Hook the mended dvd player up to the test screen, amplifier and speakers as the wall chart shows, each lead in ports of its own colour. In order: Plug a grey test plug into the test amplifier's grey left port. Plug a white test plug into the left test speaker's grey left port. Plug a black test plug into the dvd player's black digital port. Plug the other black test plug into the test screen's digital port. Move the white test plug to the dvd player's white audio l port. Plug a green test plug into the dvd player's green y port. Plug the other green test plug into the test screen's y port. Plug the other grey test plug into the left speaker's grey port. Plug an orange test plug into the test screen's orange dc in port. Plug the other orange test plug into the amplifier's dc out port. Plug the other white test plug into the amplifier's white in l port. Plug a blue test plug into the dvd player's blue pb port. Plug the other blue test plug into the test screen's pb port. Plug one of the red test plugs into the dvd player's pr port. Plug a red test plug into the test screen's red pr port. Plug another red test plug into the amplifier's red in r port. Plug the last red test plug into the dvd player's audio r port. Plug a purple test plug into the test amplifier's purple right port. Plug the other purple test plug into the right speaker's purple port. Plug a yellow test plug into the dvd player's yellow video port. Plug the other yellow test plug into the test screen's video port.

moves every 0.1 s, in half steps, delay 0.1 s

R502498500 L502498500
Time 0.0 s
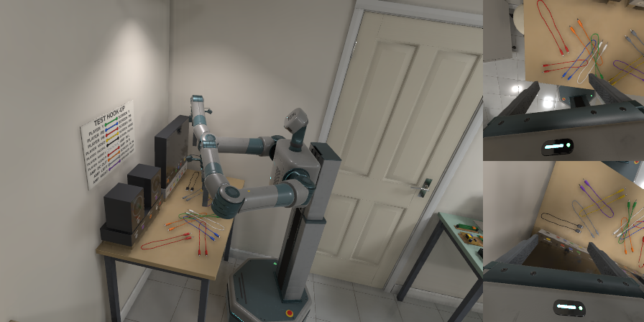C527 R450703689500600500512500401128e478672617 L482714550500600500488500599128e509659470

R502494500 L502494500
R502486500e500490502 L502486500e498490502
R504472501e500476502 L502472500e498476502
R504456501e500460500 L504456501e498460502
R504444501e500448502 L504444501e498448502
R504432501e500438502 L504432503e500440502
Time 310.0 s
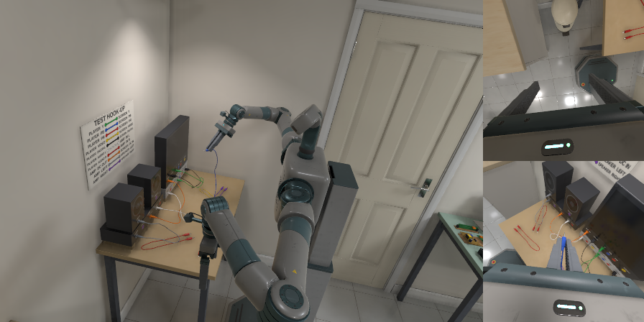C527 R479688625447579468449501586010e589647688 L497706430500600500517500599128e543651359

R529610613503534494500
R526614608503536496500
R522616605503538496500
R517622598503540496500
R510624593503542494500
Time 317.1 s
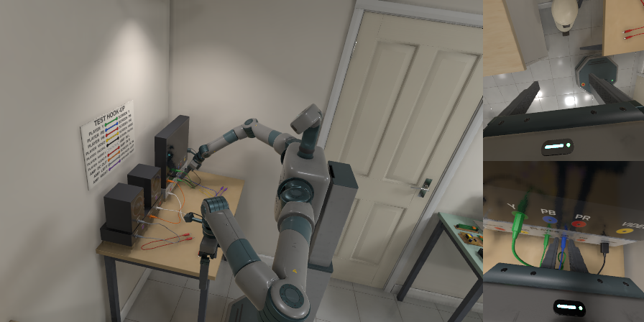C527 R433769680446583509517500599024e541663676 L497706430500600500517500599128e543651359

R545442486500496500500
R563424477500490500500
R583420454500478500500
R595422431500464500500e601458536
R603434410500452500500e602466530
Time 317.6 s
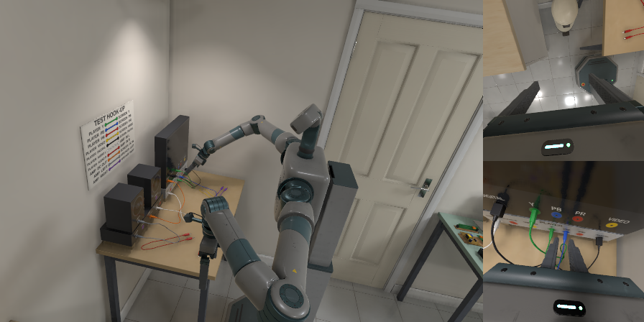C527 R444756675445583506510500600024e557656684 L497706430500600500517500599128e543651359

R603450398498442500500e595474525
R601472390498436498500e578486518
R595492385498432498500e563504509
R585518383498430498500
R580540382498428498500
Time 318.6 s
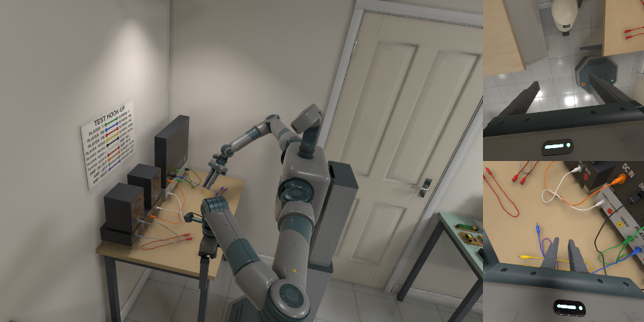C527 R481759631463584460427500568024e572658687 L497706430500600500517500599128e543650359

R557556431500458500500
R536554458498474500500
R518546479
R509530493
hold
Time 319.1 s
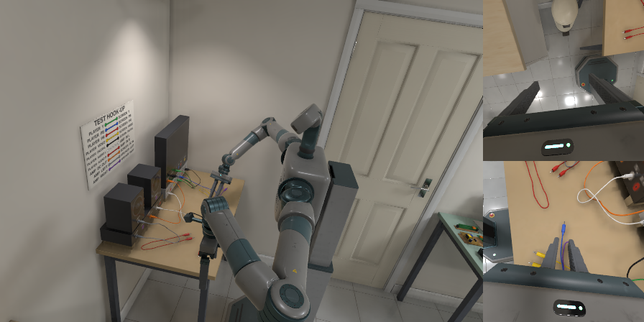C527 R490770620473584452413500549024e567663686 L497706430500600500517500599128e543650359

R502504498
hold
hold
hold
R494502487e476494496
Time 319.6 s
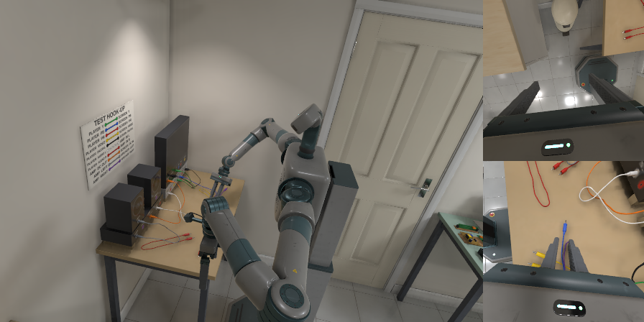C527 R490771620473584452413500549024e567663686 L497706429500600500517500599128e543650359

R487506471e461500491
R477512455500502500500
R473518447
R472526448e441526479
R475534455500502500500e452532482
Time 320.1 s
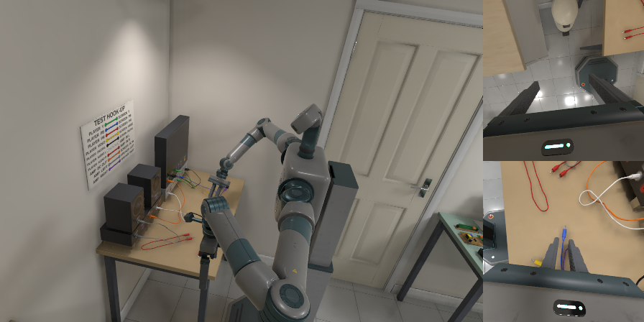C527 R486774613473584452413500549024e557664683 L497706429500600500517500599128e543651359

R485536469e464534484
R491532480e476528488
hold
R501510496
hold
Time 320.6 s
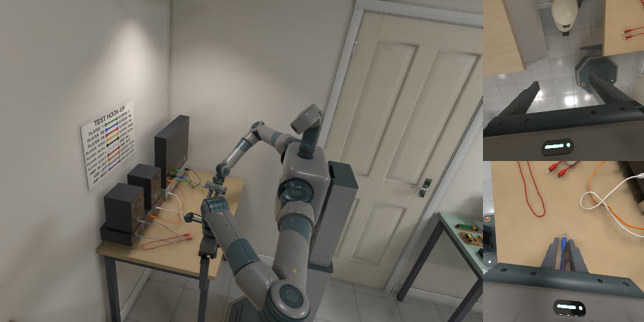C527 R483780607473584452413501550024e552669681 L497706429500600500517500599128e543651359

hold
R502498500
hold
hold
R502498500500500500476
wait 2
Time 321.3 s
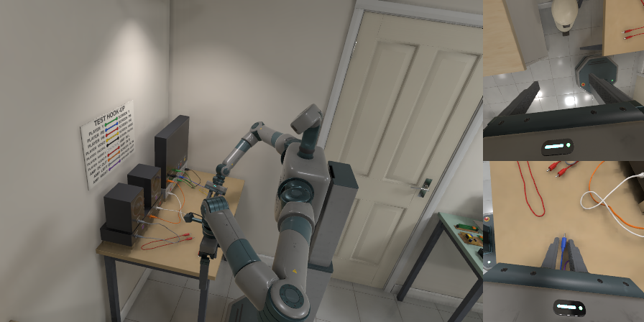C527 R483780607473584452413501550011e552669681 L497706429500600500517500599128e543651359

hold
hold
hold
R502494500
R502480500
R500458500502502500500
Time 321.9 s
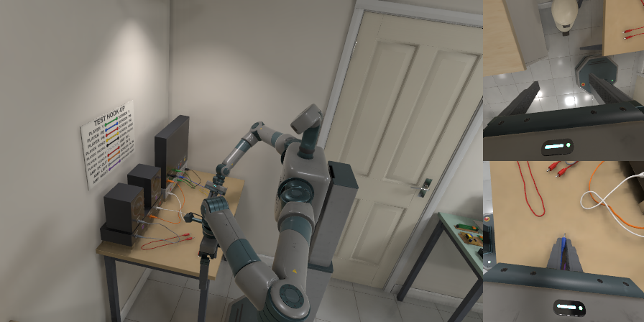C527 R483780607473584452413501550011e553669681 L497706429500600500517500599128e543651359

R496428510502506500500
R488404524500514500500
R472398556500530500500
R457406586500548500500e557456520
R445418608500560500500e552466515
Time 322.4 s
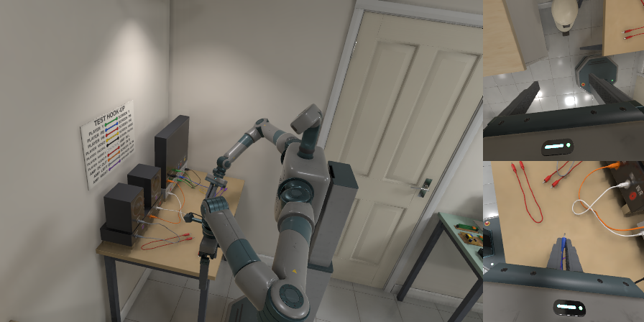C527 R480764613468584456419500559011e562661685 L497706429500600500517500599128e543651359

R441428618500566500500e547474512
R440432623500568502500e541478509
R442432624500570502500
R442430624500570502500
R439432625502570500500
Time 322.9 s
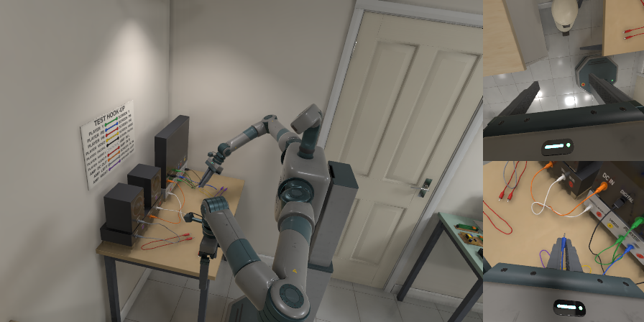C527 R467749637451584475456501590011e570656687 L497706430500600500517500599128e543650359

R436434625502570500500
R430436624502568500500
R421452616502564500500e447486491
R413476605502556500500e425488485
R415514579502540500500
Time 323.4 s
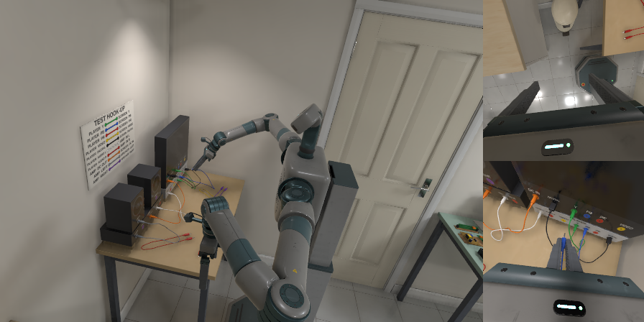C527 R452737663446584501502501600011e564654686 L497706430500600500517500599128e543651359

R422542549502524502500
R441552524
R459546511
R479528504
hold
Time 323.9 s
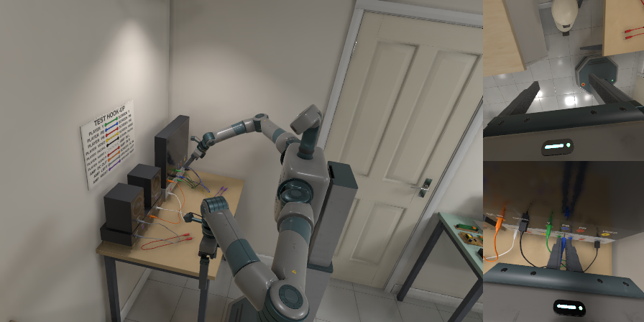C527 R438745672446584509517500599011e552657682 L497706430500600500517500599128e543651359

R498502498500500500500
R500500498
hold
hold
hold
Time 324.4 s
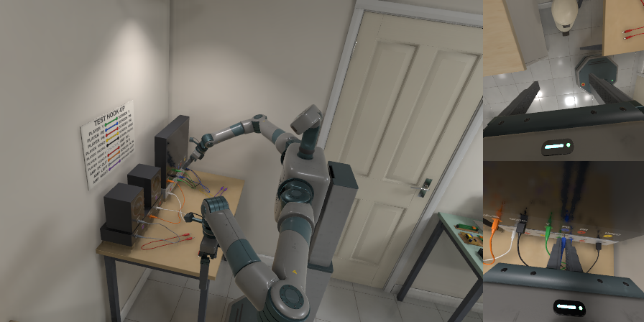C527 R437746672446584509517500599011e551657681 L497706429500600500517500599128e543651359

hold
hold
hold
R504498501
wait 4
R498500500
R494500501
R489500502
R489498502
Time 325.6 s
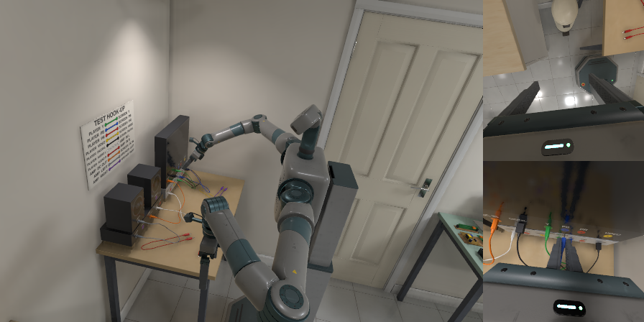C527 R437746672446584509517500599011e550657681 L497706430500600500517500599128e543651359

R489498502
R489498502
R489498502
R487498502
R485498503
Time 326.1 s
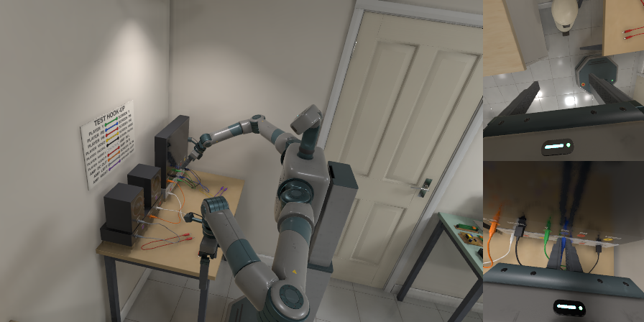C527 R435746672446584509517500599011e548658680 L497706429500600500517500599128e543651359

R485498503
R487498504
R485498503
R483498503
R481498505
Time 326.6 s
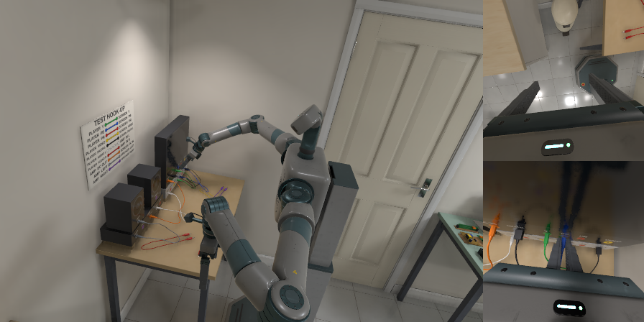C527 R433746672447584509517500599011e546658679 L497706429500600500517500599128e543651359

R479498504
R479498504
R500498500502500502500
hold
hold
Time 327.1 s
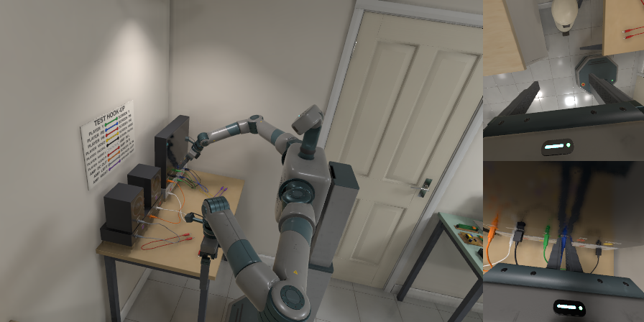C527 R432746673448585509517500599011e545658679 L497706429500600500517500599128e543651359

R500498500
hold
hold
hold
R500498500
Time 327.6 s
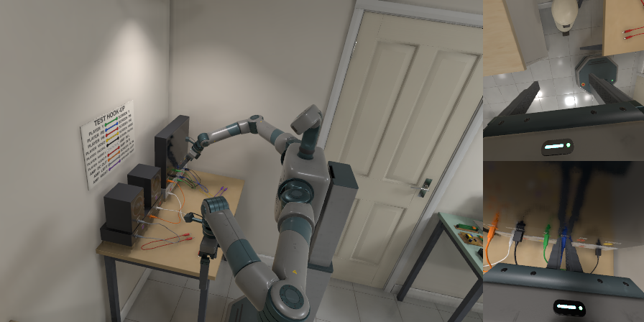C527 R432746673447584509517500599011e545658679 L497706429500600500517500599128e543651359

hold
R500498500500500502500
hold
hold
R500498500500500502515
R500498500500500502514
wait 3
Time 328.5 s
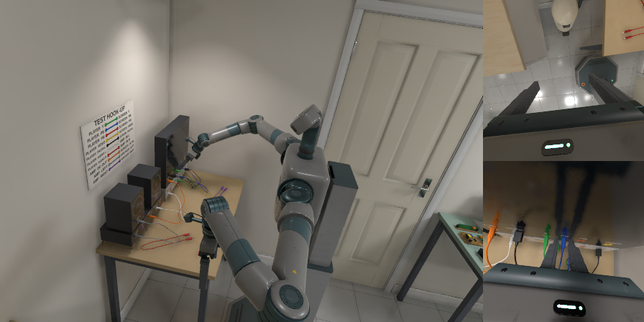C527 R431746673446584509517500599025e546658679 L497706429500600500517500599128e543651359

hold
R504494499
R513482498
R525466494
R544446479500494500500
R562436458500486500500
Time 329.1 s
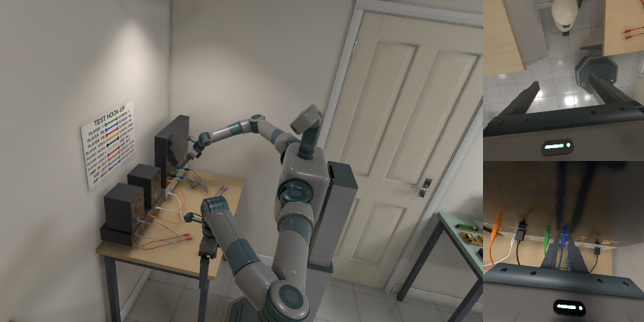C527 R435742672446584509516500599025e550656681 L497706430500600500517500599128e543651359

R570454423500472500500
R570482390500458500500e546488516
R564510365500448500500
R560524354500444500500
R557532350498442498500
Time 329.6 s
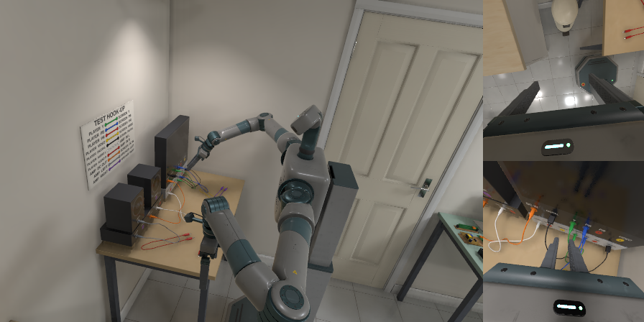C527 R448738650445583494489499599025e560655685 L497706429500600500517500599128e543652359

R555534349498440498500
R553534349498440500500e477506494
R549532348498438500500
R545532347498438500500
R543534349498438500500
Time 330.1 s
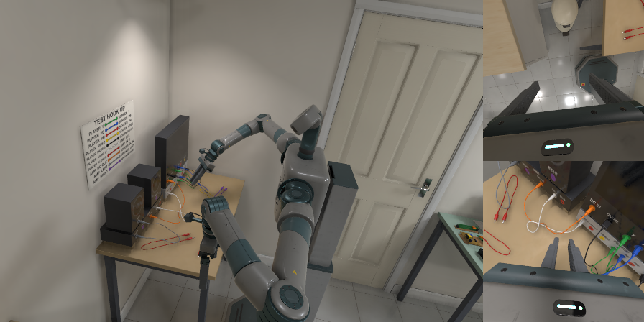C527 R459745619453584472448500585025e555657683 L497706429500600500517500599128e543651359

R539534346498438500500e424514470
R537534348500438500500e415514465
R537532348500438500500e406512457
R537532348500438500500e401516450
R539530348498440500500e400518444
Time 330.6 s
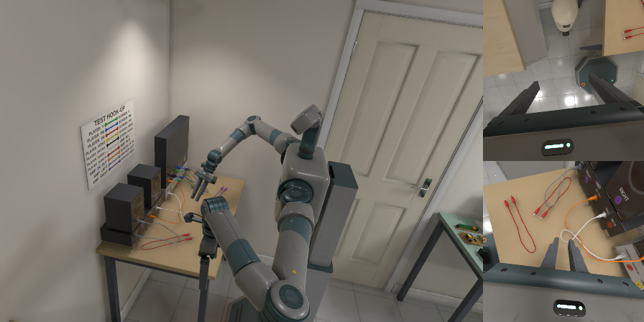C527 R466753588470584454416500554025e538660675 L497706429500600500517500599128e543651359

R540532351498440500500e396524433
R544532351498440500500e395526425
R544532351498440500500e395526417
R546530354500440500500
R543532359500444500500
